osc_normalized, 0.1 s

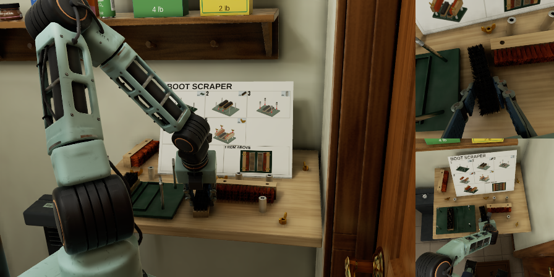R 483 107 850, 46 26 -85, 48 -88 0, 39. Base. Camera -380 -496 1414, 78 52 -35, 54 -84 -5

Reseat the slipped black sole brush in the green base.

[0.024, 0.008, 0.120, -0.006, 0.013, 0.001, 0.60, 0.000, 0.000, 0.000]
